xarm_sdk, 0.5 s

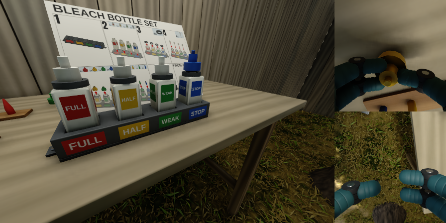R 358 -260 254, 1 1 -100, 94 34 1, 20, tips 0 -19 129, 12 18 131, -12 18 131. L 503 559 41, 1 5 -100, 13 -99 -5, 10, tips 0 15 129, 12 -12 131, -12 -13 131. Base. Head 0 25. Camera 189 0 147, 91 0 -42, 0 -100 0
right.set_servo_cartesian([358.4, -259.8, 254.2, 179.6, -0.4, 110.0])
right.set_gripper_position(136)
right.move_thumb(0.0, -19.3, 129.5)
right.move_index(11.5, 17.9, 130.9)
right.move_middle(-11.5, 18.2, 130.8)
left.set_servo_cartesian([503.0, 559.0, 40.8, -177.3, -0.7, 7.6])
left.set_gripper_position(69)
left.move_thumb(0.0, 15.0, 129.3)
left.move_index(11.5, -11.9, 131.2)
left.move_middle(-11.5, -12.6, 130.9)
base.move(0.0, 0.0, 0.0)
head.move(0.0, 24.5)

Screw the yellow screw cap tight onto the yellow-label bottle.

right.set_servo_cartesian([358.4, -260.0, 254.2, 179.5, -0.4, 110.0])
right.move_thumb(0.0, -19.2, 129.5)
right.move_index(11.5, 18.0, 130.8)
right.move_middle(-11.5, 18.3, 130.7)
left.set_servo_cartesian([482.4, 452.6, 93.6, -179.4, -1.3, 49.6])
left.set_gripper_position(0)
left.move_thumb(0.0, 3.1, 121.8)
left.move_index(11.5, -1.1, 124.6)
left.move_middle(-11.5, -1.8, 125.2)
base.move(0.1, -0.1, 0.0)
